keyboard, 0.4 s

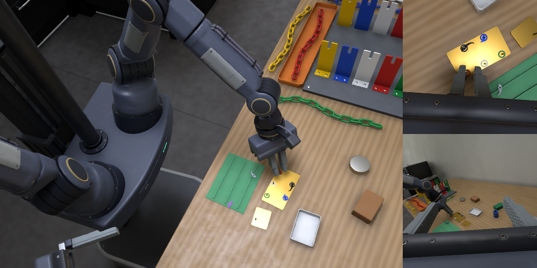R -210 567 121, 94 7 33, 31 13 -94, 110. L 93 827 414, 16 93 -34, -90 0 -43, 13. Camera 1752, -11 83 54, 99 13 0

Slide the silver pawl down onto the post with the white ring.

R> a1 L> a56 f3 s6 q8 x3
